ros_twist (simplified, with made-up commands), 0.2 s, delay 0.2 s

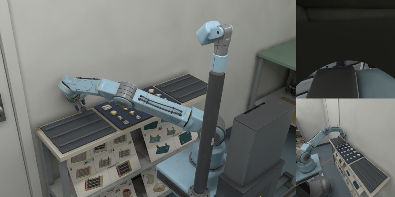R 710 307 891, 24 -32 -92, 16 -92 36, 36. Base. Camera -662 1002 1847, 65 -56 -51, -64 -77 3

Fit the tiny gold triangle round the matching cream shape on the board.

twist: {linear: {x: 0.000, y: 0.000, z: 0.000}, angular: {x: 0.00, y: 0.00, z: 0.00}}
gripper: {position: 0.036}
cmd_vel: {linear: {x: 0.000, y: 0.036}, angular: {z: 0.00}}
